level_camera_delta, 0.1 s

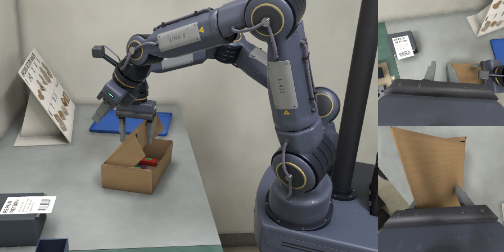R -140 514 1216, -1 100 0, -98 -1 19, 73. L -206 369 1024, -53 80 28, 29 -14 95, 26. Base. Camera 632, 1 36 93, 100 -4 0

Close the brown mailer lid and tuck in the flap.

R502501500500500500499 L500500500 B500500500
